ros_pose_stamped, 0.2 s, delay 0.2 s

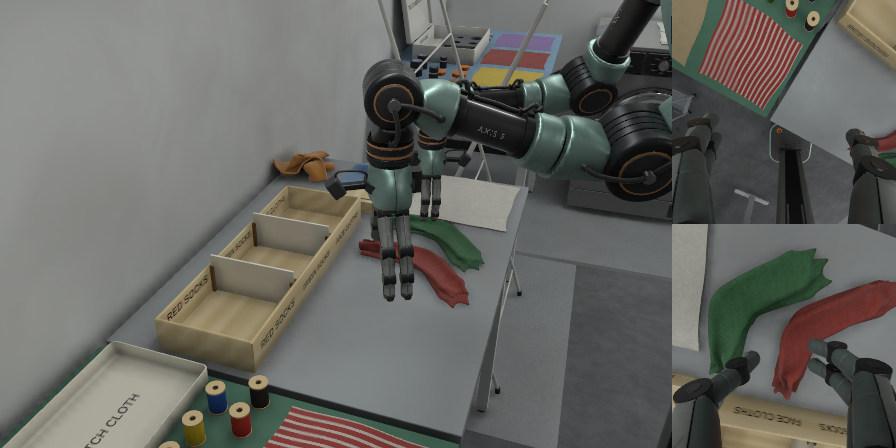R 419 -392 117, 0 0 -100, 17 99 0, 50, tips 0 -34 145, 12 33 147, -12 33 146. L 613 96 312, 0 0 -100, 0 -100 0, 126, tips 0 75 145, 12 -74 147, -12 -74 147. Base. Camera 774 839 800, -11 -86 -50, -99 13 -1
right_pose: {position: {x: 0.4189, y: -0.3916, z: 0.1173}, orientation: {x: 0.084, y: 0.996, z: 0.000, w: 0.001}}
right_gripper: {position: 0.0497}
right_thumb: {thumb_x: 0.0000, thumb_y: -0.0339, thumb_z: 0.1453}
right_index: {index_x: 0.0115, index_y: 0.0328, index_z: 0.1466}
right_middle: {middle_x: -0.0115, middle_y: 0.0329, middle_z: 0.1464}
left_pose: {position: {x: 0.6129, y: 0.0964, z: 0.3125}, orientation: {x: -1.000, y: 0.000, z: 0.001, w: 0.001}}
left_gripper: {position: 0.1261}
left_thumb: {thumb_x: 0.0000, thumb_y: 0.0751, thumb_z: 0.1454}
left_index: {index_x: 0.0115, index_y: -0.0741, index_z: 0.1465}
left_middle: {middle_x: -0.0115, middle_y: -0.0741, middle_z: 0.1465}
base: {forward: 0.0000, left: 0.0000, turn_left: 0.000}

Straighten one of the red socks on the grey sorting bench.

right_pose: {position: {x: 0.4118, y: -0.3329, z: 0.1166}, orientation: {x: 0.039, y: 0.999, z: 0.000, w: 0.000}}
right_gripper: {position: 0.0502}
right_thumb: {thumb_x: 0.0000, thumb_y: -0.0337, thumb_z: 0.1453}
right_index: {index_x: 0.0115, index_y: 0.0325, index_z: 0.1466}
left_pose: {position: {x: 0.6130, y: 0.0963, z: 0.3125}, orientation: {x: -1.000, y: 0.000, z: 0.001, w: 0.001}}
base: {forward: 0.0000, left: -0.0002, turn_left: 0.000}
